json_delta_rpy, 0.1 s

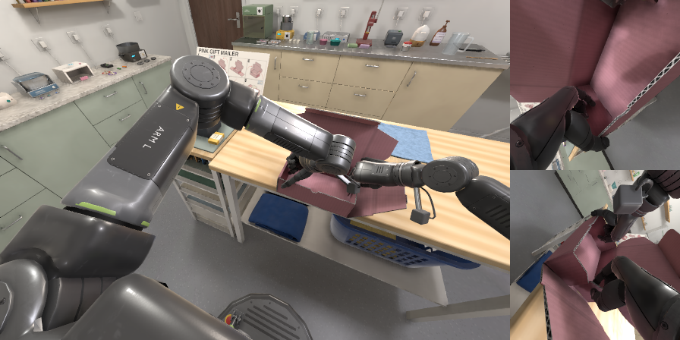R 542 -106 901, 40 9 -91, 2 99 11, 0, tips 11 42 120, 17 54 124, 7 45 63, -10 42 56, -22 42 51. L 485 97 902, -21 58 -79, -97 -1 25, 47, tips 15 -4 124, 16 -88 126, 6 -44 73, -10 -41 65, -21 -39 59. Base. Head 24 44. Camera 95 31 1357, 61 29 -73, 41 -91 -3

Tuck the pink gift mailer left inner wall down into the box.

{"right": {"position": {"x": 0.2, "y": -0.3, "z": -0.2}}, "left": {"position": {"x": -0.5, "y": 0.9, "z": 4.5}, "rotation": {"roll": -3.2, "pitch": -0.2, "yaw": -1.5}, "grip": 0.47}}
